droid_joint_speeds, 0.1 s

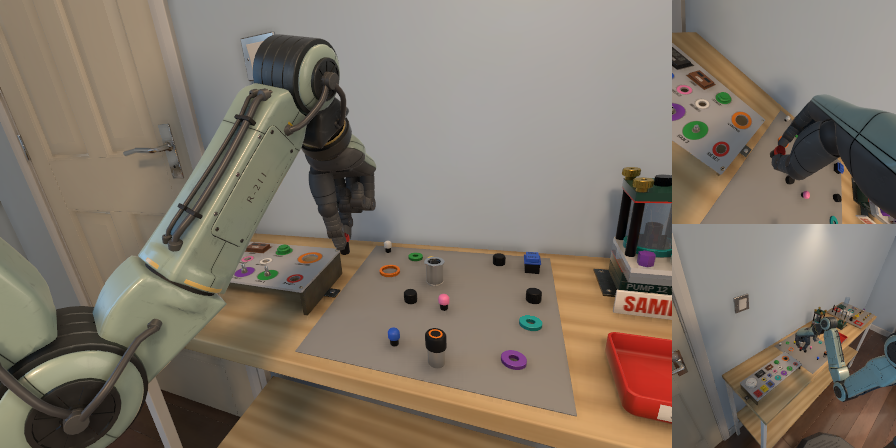R joints 2 13 123 19 -102 -23, 571 63 120, 1 0 -100, 86 51 0, 6, tips 20 37 148, 21 71 150, 8 54 76, -14 51 68. Torso joints 588. Camera 244 -345 333, 57 74 -35, 76 -64 -12

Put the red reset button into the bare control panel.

[-0.54, -0.38, 0.51, -0.50, 0.02, 0.61, 1.00, 0.000, 0.000, 0.000, 0.000, 0.000, 0.000, 0.000, 0.000, 0.000, 0.000, 0.000, 0.000, 0.000]
